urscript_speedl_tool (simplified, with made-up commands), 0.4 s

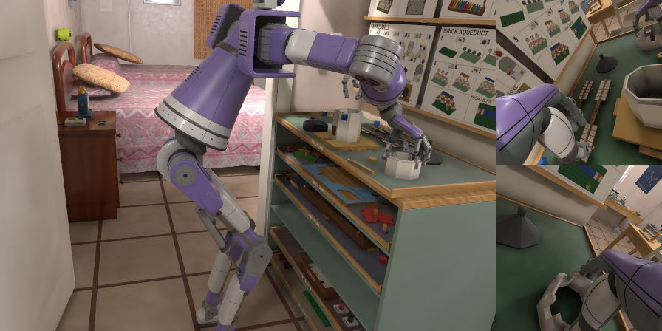R 489 373 1143, 0 100 0, 96 0 -29, 94, tips 15 -8 124, 24 101 125, 6 101 125, -10 40 66. L 426 270 1586, 0 100 0, -88 1 47, 26, tips 15 -26 124, 24 -67 125, 6 -67 125, -10 -40 66. Base. Camera 1235, 2 35 94, 100 -5 0

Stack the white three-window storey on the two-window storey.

right: speedl(in_tool([0.002, -0.001, -0.015, -0.01, -0.02, -0.04]), a=5)
right: rq_move(51)
right: set_thumb([0.002, 0.025, 0.003])
right: set_index([0.000, -0.013, 0.003])
right: set_middle([0.000, -0.013, 0.002])
right: set_ring([0.000, 0.000, -0.012])
left: speedl(in_tool([0.000, 0.000, 0.000, 0.00, 0.00, 0.00]), a=5)
left: rq_move(186)
left: set_thumb([0.000, 0.000, 0.000])
left: set_index([0.000, 0.000, 0.000])
left: set_middle([0.000, 0.000, 0.000])
left: set_ring([0.000, 0.000, 0.000])
set_base([0.000, 0.000, 0.000])
